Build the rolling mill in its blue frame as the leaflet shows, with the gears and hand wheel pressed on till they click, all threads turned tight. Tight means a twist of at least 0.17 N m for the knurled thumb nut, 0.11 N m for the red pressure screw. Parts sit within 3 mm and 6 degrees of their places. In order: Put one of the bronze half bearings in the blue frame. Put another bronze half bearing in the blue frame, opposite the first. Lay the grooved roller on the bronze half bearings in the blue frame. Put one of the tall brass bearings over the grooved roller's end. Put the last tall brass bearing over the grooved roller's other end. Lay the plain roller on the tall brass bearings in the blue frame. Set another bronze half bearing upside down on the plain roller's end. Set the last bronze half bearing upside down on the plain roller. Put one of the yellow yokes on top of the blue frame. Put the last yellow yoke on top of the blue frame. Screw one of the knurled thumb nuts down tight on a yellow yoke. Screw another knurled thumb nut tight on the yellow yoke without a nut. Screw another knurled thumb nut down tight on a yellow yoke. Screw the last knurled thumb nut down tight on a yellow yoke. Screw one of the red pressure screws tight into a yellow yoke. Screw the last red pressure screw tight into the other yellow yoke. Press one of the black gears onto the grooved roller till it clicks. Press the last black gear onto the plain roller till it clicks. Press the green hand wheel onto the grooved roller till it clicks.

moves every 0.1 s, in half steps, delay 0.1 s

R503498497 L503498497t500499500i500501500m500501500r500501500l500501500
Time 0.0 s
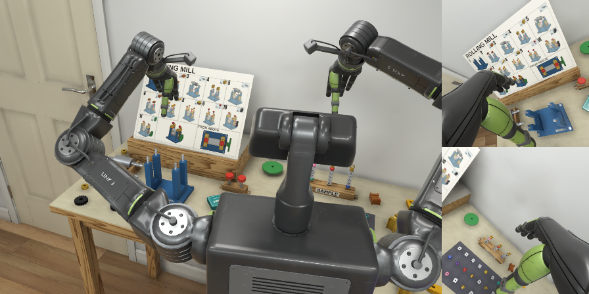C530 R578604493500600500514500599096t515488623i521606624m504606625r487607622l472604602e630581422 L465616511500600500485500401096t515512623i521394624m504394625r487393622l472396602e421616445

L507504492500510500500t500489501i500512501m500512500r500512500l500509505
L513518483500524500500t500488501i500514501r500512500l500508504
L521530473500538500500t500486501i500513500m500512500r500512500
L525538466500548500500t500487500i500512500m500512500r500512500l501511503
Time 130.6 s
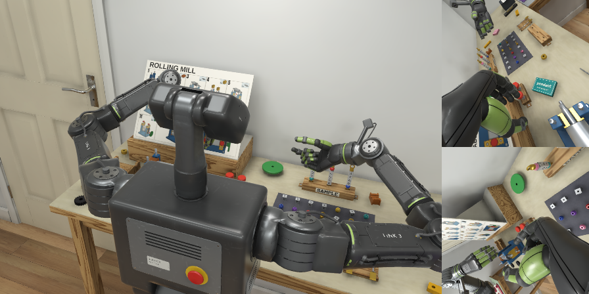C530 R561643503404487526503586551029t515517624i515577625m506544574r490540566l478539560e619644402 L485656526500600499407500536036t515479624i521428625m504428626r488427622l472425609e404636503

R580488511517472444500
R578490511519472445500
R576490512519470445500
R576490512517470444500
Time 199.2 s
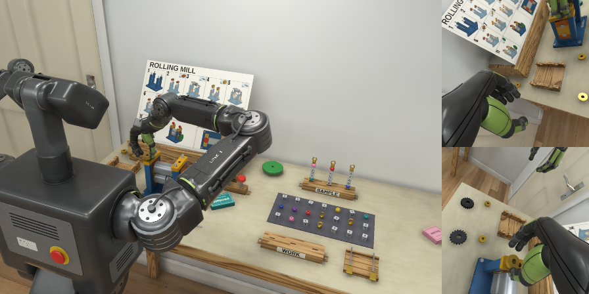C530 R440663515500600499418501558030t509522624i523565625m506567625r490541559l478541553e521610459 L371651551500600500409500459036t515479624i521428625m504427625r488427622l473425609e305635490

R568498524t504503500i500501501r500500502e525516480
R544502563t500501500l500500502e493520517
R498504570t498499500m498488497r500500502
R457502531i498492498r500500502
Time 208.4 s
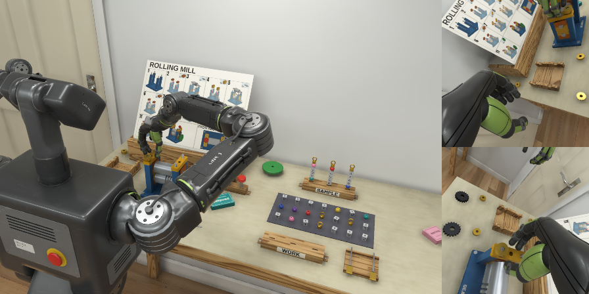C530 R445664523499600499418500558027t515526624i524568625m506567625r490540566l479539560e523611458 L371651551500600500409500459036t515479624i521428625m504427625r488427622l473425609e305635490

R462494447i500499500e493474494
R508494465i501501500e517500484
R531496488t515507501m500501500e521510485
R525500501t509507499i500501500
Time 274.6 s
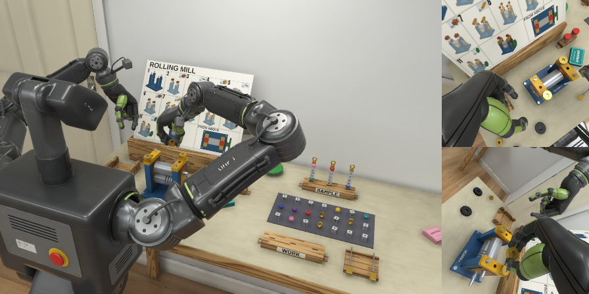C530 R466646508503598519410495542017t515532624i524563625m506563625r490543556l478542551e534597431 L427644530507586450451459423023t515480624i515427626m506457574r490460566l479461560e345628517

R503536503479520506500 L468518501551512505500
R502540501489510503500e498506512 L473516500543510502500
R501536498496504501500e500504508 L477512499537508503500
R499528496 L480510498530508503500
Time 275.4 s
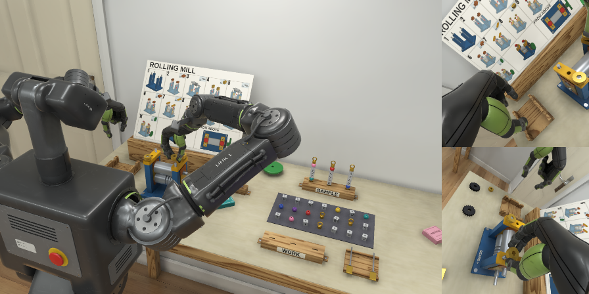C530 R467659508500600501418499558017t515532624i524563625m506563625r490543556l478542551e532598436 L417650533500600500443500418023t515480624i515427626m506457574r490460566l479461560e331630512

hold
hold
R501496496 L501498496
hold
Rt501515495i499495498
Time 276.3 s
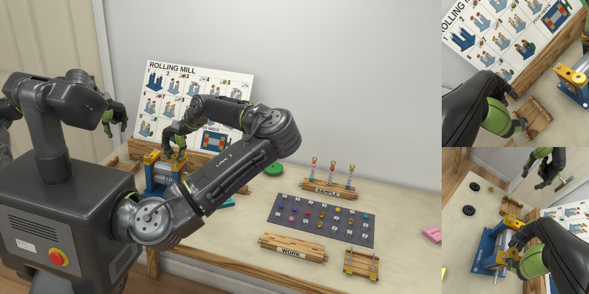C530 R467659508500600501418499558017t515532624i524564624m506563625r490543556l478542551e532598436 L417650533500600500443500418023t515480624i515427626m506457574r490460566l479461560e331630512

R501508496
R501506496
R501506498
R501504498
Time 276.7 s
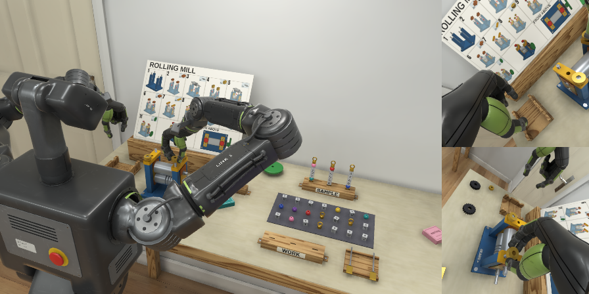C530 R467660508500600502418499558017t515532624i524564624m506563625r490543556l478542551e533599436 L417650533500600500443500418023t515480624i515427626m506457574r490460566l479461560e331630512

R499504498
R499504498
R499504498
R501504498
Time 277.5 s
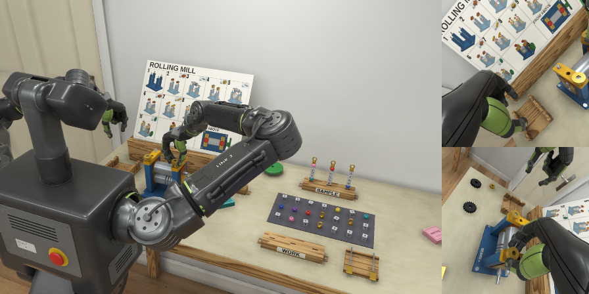C530 R467663508500600502418499558017t515532624i524564624m506563625r490543556l478542551e533600437 L417650533500600500443500418023t515480624i515427626m506457574r490460566l479461560e331630512

R499502498
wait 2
Rt500507498i500497500m500496499
Rt500501500i500501500m500500501
Rt500498500i500502500m500502500
Rt500498500i500503500m500503500
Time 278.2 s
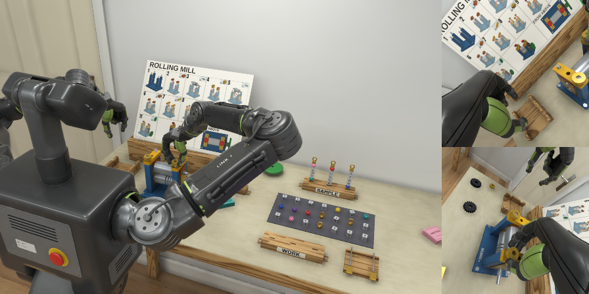C530 R467663508500600502418499558019t515531624i524564625m506564625r490543556l478542551e533600437 L417650533500600500443500418023t515480624i515427626m506457574r490460566l479461560e331630512

hold
Ri499500500
R500498485i500498500
R501496461499500502500e511496472
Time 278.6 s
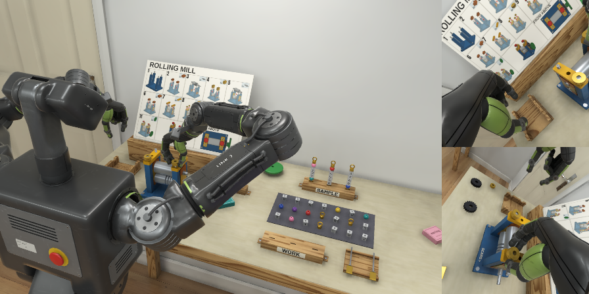C530 R467664508500600502418499558022t515529624i523566625m506566625r490543556l478542551e533600437 L417650533500600500443500418023t515480624i515427626m506457574r490460566l479461560e331630512

R517496472497500503500t500499500r500499501l500500501e514504475
R542498519m500495498e510520501
R534500554m500489497r500500501
R495500565i498496499m499486496
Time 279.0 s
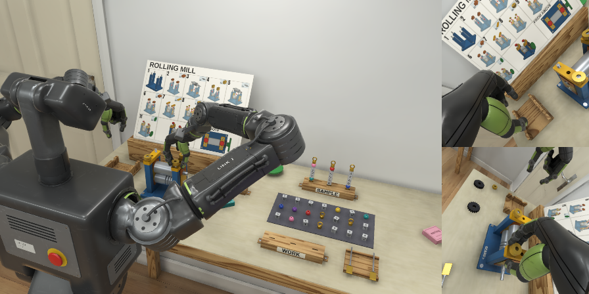C530 R470663507498600500418499557030t515528624i527573626m507573626r490542557l478542552e535601434 L416650532500600500443500418023t515480624i515427626m506457574r490460566l479461560e331630512

R455500530i497489498m500496499 L506500502
R433498472t500499500i499498499m500501500r500499502l501499502e474464509
R461496434t500499500i500501500m500503501r500498504l501498503e498468470
R510496424t510503501i500503501r500499504l501499503e527494445
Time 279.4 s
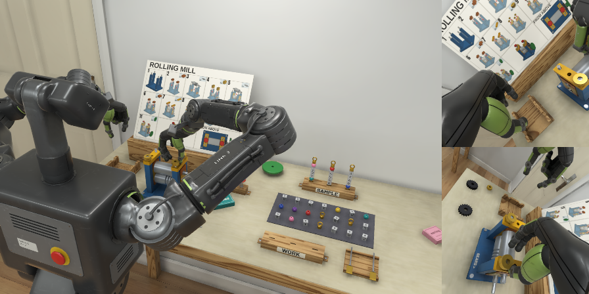C530 R463664510499600501418499557029t501521623i523564624m506565624r490542558l478541553e530599441 L418651534499600499443499418023t515480624i515427626m506457574r490460566l479461560e332630512

R546496459t516510501r500500502e535520454
R565498526t505503500r500500502l500500502e523532492
R543504565t500501500r500500502e498524533
R495506572t498499500m498488498e473504557
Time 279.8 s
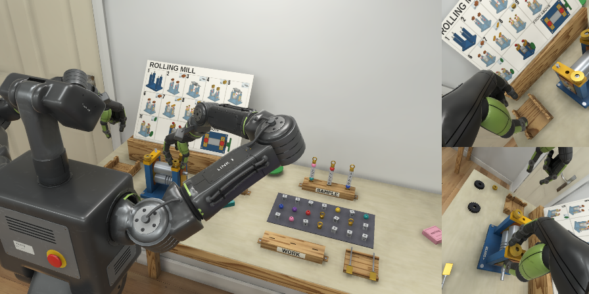C530 R470663507498600501418498557032t517527624i526573626m507575627r490541562l478540556e535601434 L416650532500600500443500418023t515480624i515427626m506457574r490460566l479461560e331630512

R455502532i498492499m499495499r500499501l500500501e466484544
R434496470i500498500m500499500r500499501l500500501e475466507
R462494430i500501500m500501500r500500502l500500502e501470469
R511496422t510504500i500501500r500500502e527496445
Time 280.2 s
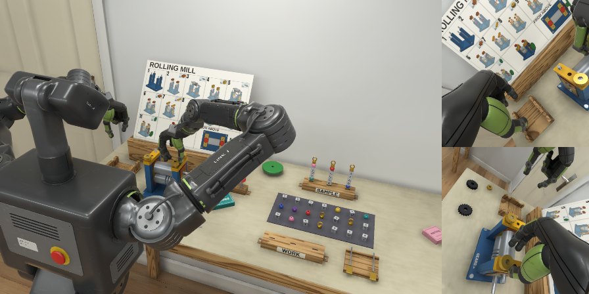C530 R463664510499600501418499557033t501519624i524567626m506566625r490540563l478540557e530599441 L418651534500600499443499418023t515480624i515427626m506457574r490460566l479461560e331630512

R547496462t515510500e535520454
R567500526t504503500l501499501e523534492
R543502567t500501500
R495504572t498499500m498488497
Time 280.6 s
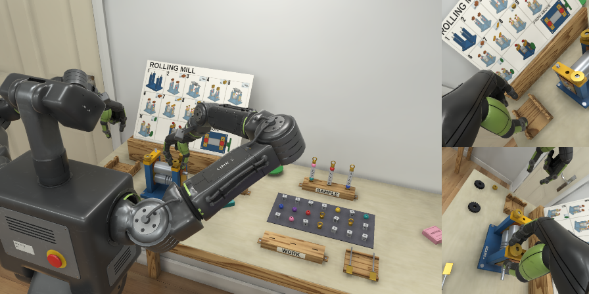C530 R470663507498600501418498557033t517526624i526574626m507576627r490540565l479539559e535601434 L416650532500600500443500418023t515480624i515427626m506457574r490460566l479461560e331630512

R455502532i498492499
R434496470i500498500m500499500e475464507
R461494430r500500501e498468470
R511496422i500501500m500501501e527494445
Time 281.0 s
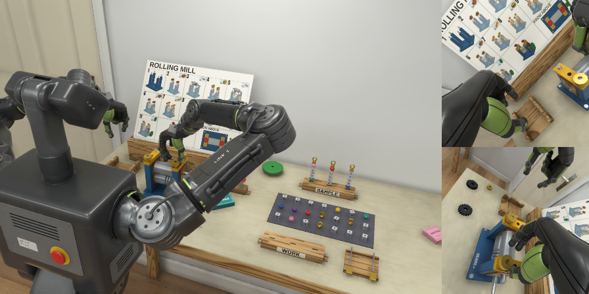C530 R463664510500600501418499557034t502518624i524567626m506567625r490540565l479539559e530599441 L418651534500600499443499418023t515480624i515427626m506457574r490460566l479461560e331630512

R549496462t514511500e535518454
R567500526t503504500e521532492
R543504567t500501500
R493506571m498487497
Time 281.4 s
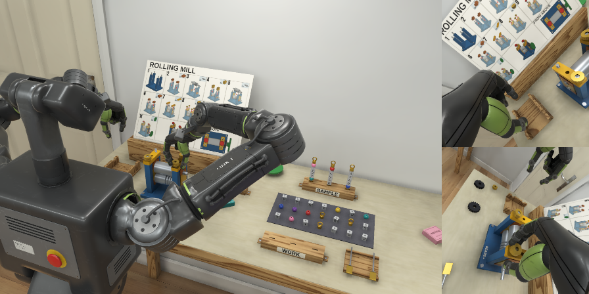C530 R470663507498600501418498557033t517527624i526574626m507576627r490540566l479539559e535600434 L416650532500600500443500418023t515480624i515427626m506457574r490460566l479461560e331630512

R455502532i498492499m500495498
R434496470i500498500m500499500e474464509
R462494430m500501500e498466470
R509496421e527494445
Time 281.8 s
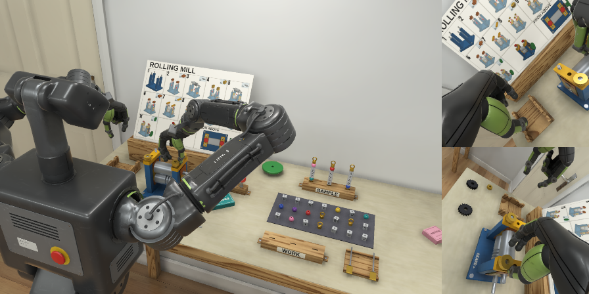C530 R463664510500600501418499557034t502519624i524567626m506567625r490540566l479539559e530598441 L418651534500600499443499418023t515480624i515427626m506457574r490460566l479461560e331630512

R546496464t513510500e535520454
R567500526t503503500e523534492
R543502567t500501500e498526533
R495504572m498488498e473504557
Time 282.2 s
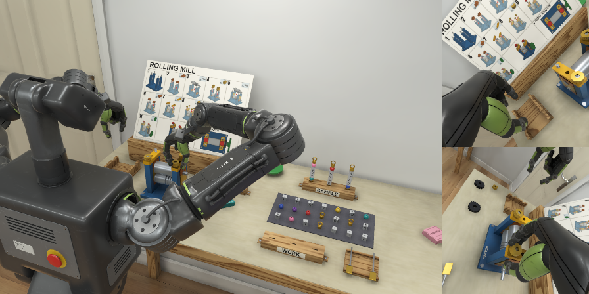C530 R470663506498600501418498557033t516526625i526574627m507576627r490540566l479539559e535600434 L416650532500600500443500418023t515480624i515427626m506457574r490460566l479461560e331630512

R455502532i497492498m500495499e466484544
R434498468i499498499m500499500e475466507
R462494430m500501500e498470470
R510496424t509503500i500501500m500501500e527496445
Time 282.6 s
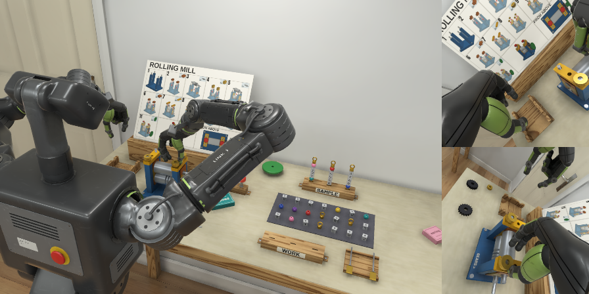C530 R463664510500600501418499557032t503520624i523567625m506567625r490540566l479539559e529598441 L418651534500600499443499418023t515480624i515427626m506457574r490460566l479461560e331630512

R549496462t513508500e537520455
R567500526t503503499e525536493
R543504567t500501500e498526533
R493506571i500499500m498487497e473504557
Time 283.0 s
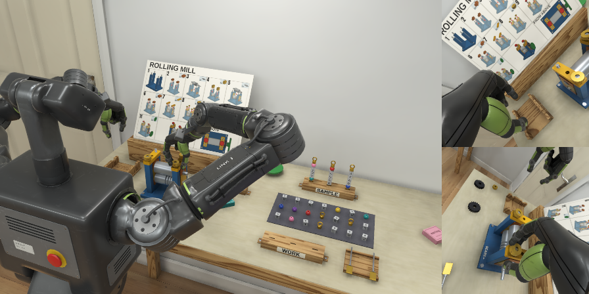C530 R470663507498600501418498557034t517527624i525574626m507576627r490540566l479539559e534600434 L416650532500600500443500418023t515480624i515427626m506457574r490460566l479461560e331630512

R453502532t499499500i498492499m500495499e466482544
R434496470i500498500m500499500e474466509
R462494445m500501500
R509496463
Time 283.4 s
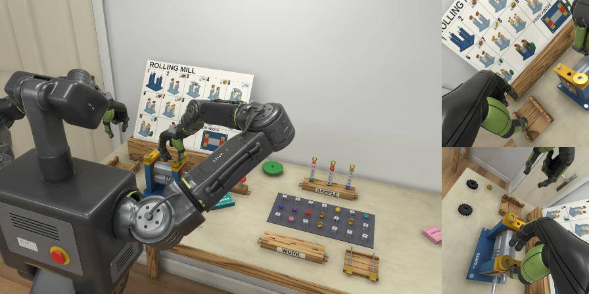C530 R463664511500600501418499557034t502518624i524567625m506567625r490540566l479539559e529598441 L418651534500600499443499418023t515480624i515427626m506457574r490460566l479461560e331630512

R530496490t514511500m500501500
R524500505t506507499
Rt501502500
Rt498499500
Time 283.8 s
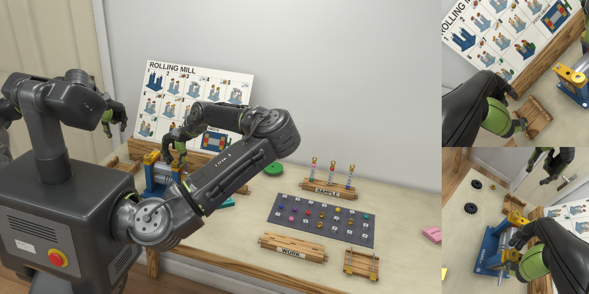C530 R467664508499600500418499557026t517527624i524567625m506568625r490540566l479539559e532599437 L417650533500600500443500418023t515480624i515427626m506457574r490460566l479461560e331630512

hold
R501496482
R504494459
R518496474
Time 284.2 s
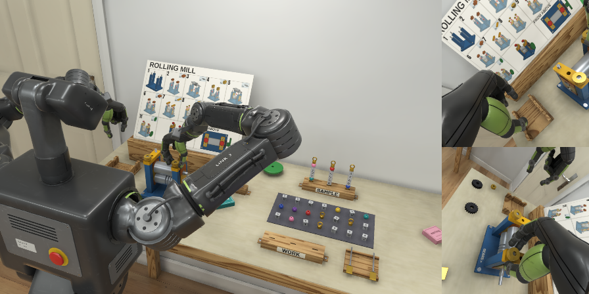C530 R467664506499600500418499558028t515526624i524567625m506569625r490540566l479539559e533599437 L417650533500600500443500418023t515480624i515427626m506457574r490460566l479461560e331630512

R544500521498500499500m500496499e508516502
R533500556m500491498e492516535
R493502565m499489497e471502556
R450502527i498492498m500497499e466484544
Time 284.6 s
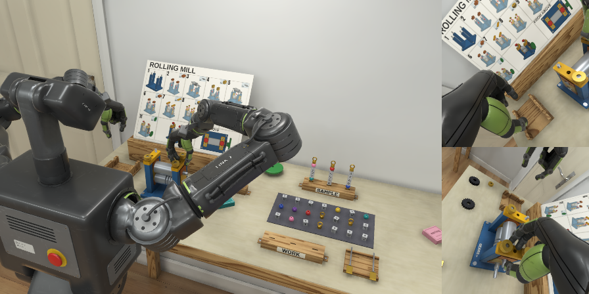C530 R471664512499600500418499557029t515526624i525571626m506568625r490540566l479539559e534601437 L417650533500600500443500418023t515480624i515427626m506457574r490460566l479461560e331630512

R432498469i499498499m500501500e475466507
R461494434i500501500m500502501e500470471
R512496424t508504501i500501501e527496445
R549496462t515510501e535518454
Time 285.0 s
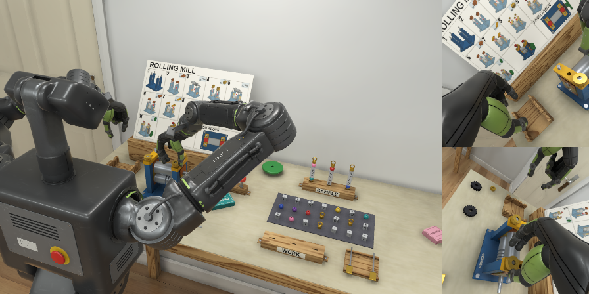C530 R463664507499600500418499557033t508520624i524568625m506568625r490540566l479539559e530596439 L418650533500600500443500418023t515480624i515427626m506457574r490460566l479461560e331630512

R568498524t505504500e523534492
R543502565t500501500e498526533
R493504571m499488497e473506557
R452502529t499499500i498492498m500496499e466484544
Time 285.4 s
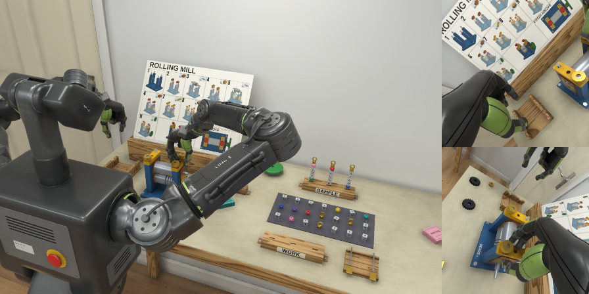C530 R471664512499600500418499557029t516527625i524571626m506569626r490540566l479539559e533601437 L417650533500600500443500418023t515480624i515427626m506457574r490460566l479461560e331630512

R432496469m500499500e477466508
R462494432i501500500m500501500e500472471
R512496424i500501500e527496445
R547498460t516509500e535520454 L498496493
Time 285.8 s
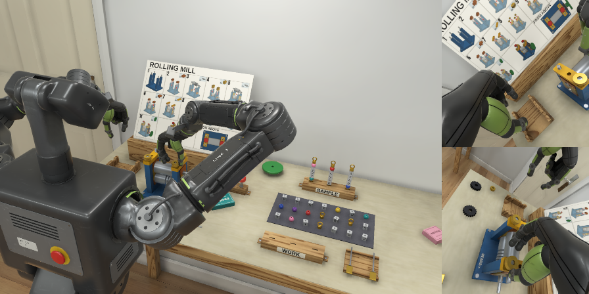C530 R463664507499600500418499557033t508520625i524567625m506568625r490540566l479539559e529596439 L418650533500600500443499418023t515480624i515427626m506457574r490460566l479461560e331630512

R566500524t504504499e523534494
R543504565t500501500e498526535
R495504572i499497500m499488498e473504557
R453502530i498492499m500496499e466484544
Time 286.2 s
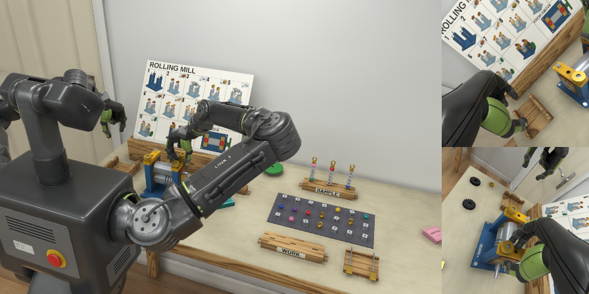C530 R471664512499600500418499557029t516526624i524571625m506569625r490540566l479539559e533600437 L417650533500600500443500418023t515480624i515427626m506457574r490460566l479461560e331630512

R434496470i500498500m500499500e475466507
R460494432m500501500
R510496424
R547496460t516509500
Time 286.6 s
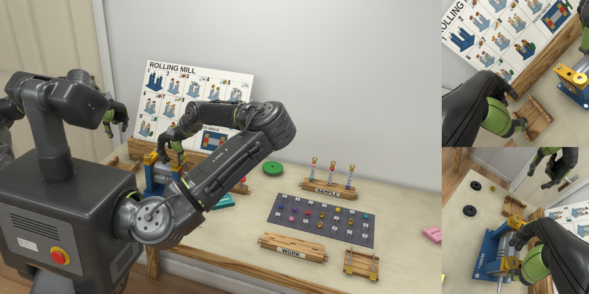C530 R463664506499600500418499557033t508520625i524567625m506567625r490540566l479539559e529596439 L418650533500600500443499418023t515480624i515427626m506457574r490460566l479461560e331630512

R567500526t505504499e523532492
R543504565t500501500e496524534
R495504572m498487497e473504557
R455502532i497492499m499495499e466484544
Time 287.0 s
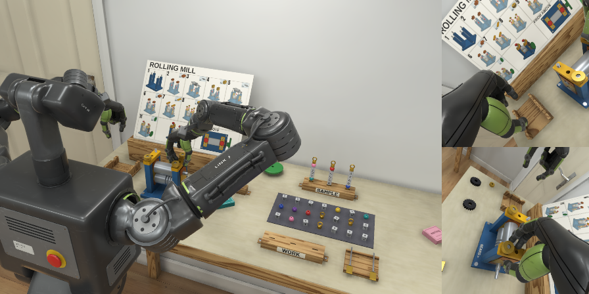C530 R471664511499600500418499557029t516526624i525571626m506569625r490540566l479539559e533600437 L417650533500600500443500418023t515480624i515427626m506457574r490460566l479461560e331630512

R433496472i499498500m500499500e474466509
R462494432i500501500m500501501e498472470
R513496422t508502500i501501500
R547498456t519505501m500501500e545534455
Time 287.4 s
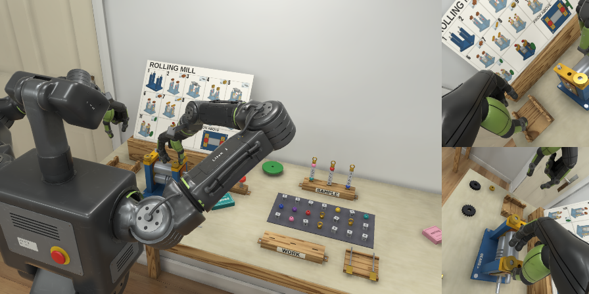C530 R463664507499600500418500557032t504520624i523568625m506567625r490540566l479539559e529596439 L418651534500600500443499418023t515480624i515427626m506457574r490460566l479461560e331630512

R566498522t507504500e531548495
R543504565t501501500e502532534
R495504574t498500500m499487497e473506557
R455502532i497492499m500495499e466484544
